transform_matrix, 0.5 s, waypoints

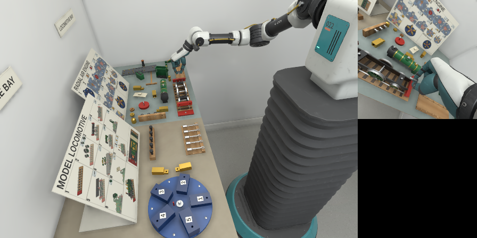R 475 -526 961, 4 1 -100, 100 -1 4, 1, tips 15 34 124, 16 57 126, 6 45 64, -10 42 57, -22 41 52. Base. Camera 558 527 1553, -4 -74 -67, -99 12 -8
matrix: 0.005 0.999 0.041 0.475 1.000 -0.005 0.011 -0.526 0.011 0.041 -0.999 0.961; gripper: 0.001; thumb: 0.015 0.034 0.124; index: 0.016 0.057 0.126; middle: 0.006 0.045 0.064; ring: -0.010 0.042 0.057; little: -0.022 0.041 0.052
base: 0.000 0.000 0.000

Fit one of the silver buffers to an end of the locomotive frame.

matrix: 0.005 0.999 0.033 0.449 1.000 -0.005 0.009 -0.572 0.009 0.033 -0.999 0.924; gripper: 0.000; thumb: 0.015 0.041 0.122; index: 0.017 0.050 0.123; ring: -0.010 0.043 0.057; little: -0.021 0.041 0.052
base: 0.000 -0.001 0.000
